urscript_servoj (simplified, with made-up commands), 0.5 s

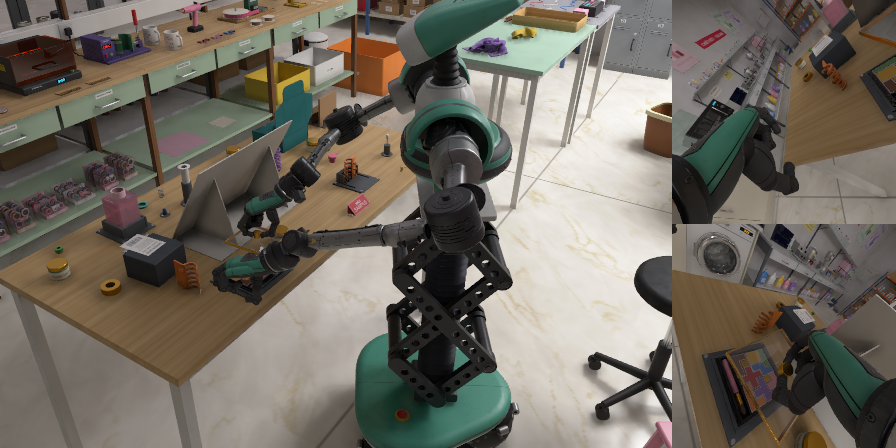R joints 63 8 -81 91 16 -75 77, 498 136 106, 16 11 -98, 97 15 18, 7, tips 18 31 106, 18 62 108, 7 45 62, -10 43 56, -22 41 51. L joints 55 91 -73 110 40 -22 37, 503 417 132, 31 13 -94, -93 24 -28, 32, tips 16 -15 108, 15 -80 109, 6 -44 74, -10 -40 66, -22 -39 59. Torso joints 314. Base. Camera 218 1485 1004, 4 -85 -53, -100 -5 0
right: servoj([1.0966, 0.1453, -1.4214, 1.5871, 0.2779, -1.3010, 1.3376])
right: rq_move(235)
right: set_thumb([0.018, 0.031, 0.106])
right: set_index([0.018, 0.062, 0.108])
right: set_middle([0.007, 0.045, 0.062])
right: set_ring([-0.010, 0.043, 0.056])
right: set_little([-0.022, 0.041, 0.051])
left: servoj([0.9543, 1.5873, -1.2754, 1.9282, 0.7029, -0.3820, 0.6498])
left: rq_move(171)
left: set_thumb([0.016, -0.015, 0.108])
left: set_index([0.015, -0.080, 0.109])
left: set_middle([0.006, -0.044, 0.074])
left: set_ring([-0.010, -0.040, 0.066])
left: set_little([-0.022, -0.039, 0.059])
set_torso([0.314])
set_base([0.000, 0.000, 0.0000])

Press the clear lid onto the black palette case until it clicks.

right: servoj([1.1667, -0.1360, -1.5158, 1.1037, 0.4750, -1.3077, 1.3807])
right: rq_move(255)
right: set_thumb([0.019, 0.040, 0.102])
right: set_index([0.020, 0.050, 0.103])
right: set_middle([0.007, 0.044, 0.063])
right: set_little([-0.021, 0.041, 0.052])
left: servoj([0.9549, 1.5885, -1.2748, 1.9292, 0.7066, -0.3812, 0.6474])
left: rq_move(170)
left: set_index([0.015, -0.079, 0.110])
left: set_middle([0.006, -0.043, 0.074])
left: set_little([-0.021, -0.039, 0.059])
set_base([0.000, 0.000, 0.0001])
